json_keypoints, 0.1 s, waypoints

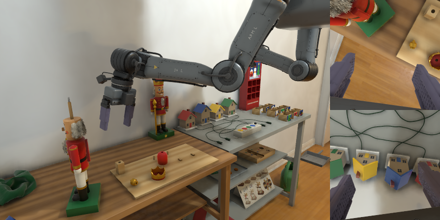R 398 -299 308, 27 -8 -96, -4 99 -9, 94. L 434 588 287, 17 16 -97, 0 -99 -16, 86. Base. Camera -140 1022 520, 62 -74 -27, -78 -63 -5
{"right": {"points": [364.9, -289.7, 423.2, 399.8, -355.9, 313.5, 395.2, -242.5, 302.8]}, "left": {"points": [413.5, 568.5, 403.3, 433.6, 535.5, 277.9, 434.1, 640.1, 295.3]}, "base": [0.0, 0.0, 0.000]}

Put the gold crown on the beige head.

{"right": {"points": [365.5, -289.5, 422.3, 400.2, -355.4, 312.3, 395.5, -242.0, 301.9]}, "left": {"points": [396.7, 491.6, 332.4, 398.4, 469.6, 203.1, 426.3, 568.3, 230.2]}, "base": [-0.1, -0.1, 0.000]}
